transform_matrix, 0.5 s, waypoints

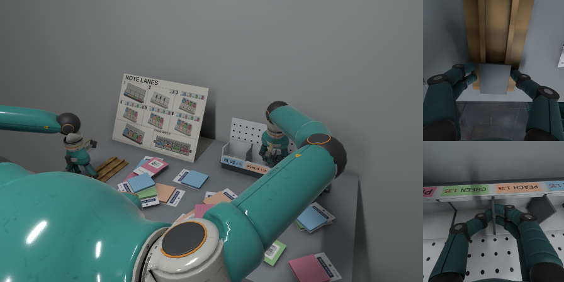R 675 -208 85, 32 5 -95, -3 100 5, 0, tips 0 -8 145, 12 8 146, -12 8 146. L 353 384 21, 0 1 -100, -6 -100 -1, 60, tips 0 39 145, 12 -38 146, -12 -38 146. Base. Camera -161 -363 690, 76 36 -54, 43 -90 -1
right matrix: -0.947 -0.026 0.321 0.675 -0.009 0.999 0.053 -0.208 -0.322 0.047 -0.946 0.085; gripper: 0.000; thumb: 0.000 -0.008 0.145; index: 0.012 0.008 0.146; middle: -0.012 0.008 0.146
left matrix: 0.998 -0.056 -0.001 0.353 -0.056 -0.998 0.010 0.384 -0.002 -0.010 -1.000 0.021; gripper: 0.060; thumb: 0.000 0.039 0.145; index: 0.012 -0.038 0.146; middle: -0.012 -0.038 0.146
base: 0.000 0.000 0.000

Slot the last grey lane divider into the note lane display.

right matrix: -0.947 -0.026 0.321 0.674 -0.010 0.999 0.053 -0.208 -0.322 0.047 -0.946 0.081; thumb: 0.000 0.012 0.134; index: 0.012 -0.010 0.137; middle: -0.012 -0.008 0.139
left matrix: 0.998 -0.056 0.004 0.353 -0.056 -0.998 0.017 0.384 0.003 -0.017 -1.000 0.021; thumb: 0.000 0.039 0.146; index: 0.012 -0.038 0.147; middle: -0.012 -0.038 0.147
